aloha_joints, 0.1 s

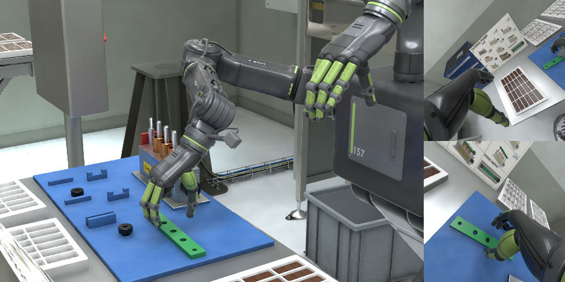R joints 108 37 -105 111 65 -72 80, 512 -114 59, 0 -1 -100, 100 -1 0, 58, tips 15 11 124, 24 83 125, 6 83 125, -10 40 66, -21 39 59. L joints -3 137 47 108 122 -77 47, 373 210 342, 0 0 -100, -100 0 0, 96, tips 15 12 123, 21 -106 124, 4 -106 125, -13 -107 122, -28 -104 102. Torso joints 360. Base. Camera 1031 991 625, -46 -83 -32, -87 49 -1
[-0.051, 2.395, 0.815, 1.880, 2.131, -1.339, 0.827, 1.00, 0.015, 0.012, 0.123, 0.021, -0.106, 0.124, 0.004, -0.106, 0.125, -0.013, -0.107, 0.122, -0.028, -0.104, 0.102, 1.886, 0.652, -1.833, 1.943, 1.133, -1.261, 1.399, 0.60, 0.015, 0.011, 0.124, 0.024, 0.083, 0.125, 0.006, 0.083, 0.125, -0.010, 0.040, 0.066, -0.021, 0.039, 0.059, 0.360, 0.000, 0.000, 0.000]

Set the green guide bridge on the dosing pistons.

[-0.051, 2.394, 0.815, 1.880, 2.131, -1.339, 0.827, 1.00, 0.015, 0.012, 0.123, 0.021, -0.106, 0.124, 0.004, -0.106, 0.125, -0.013, -0.107, 0.122, -0.028, -0.104, 0.102, 1.882, 0.651, -1.833, 1.938, 1.134, -1.255, 1.389, 0.60, 0.015, 0.010, 0.124, 0.024, 0.084, 0.125, 0.006, 0.084, 0.125, -0.010, 0.040, 0.066, -0.022, 0.039, 0.059, 0.360, 0.000, 0.000, 0.000]
